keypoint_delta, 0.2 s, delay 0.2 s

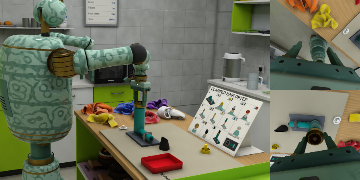R 38 448 1792, 0 100 0, -65 0 76, 57. L -281 361 2024, 0 100 0, 75 0 -67, 86. Base. Camera 647, 1 21 98, 100 -3 0

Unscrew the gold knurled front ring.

R499501501494499514504499482 L500500500 B500500500
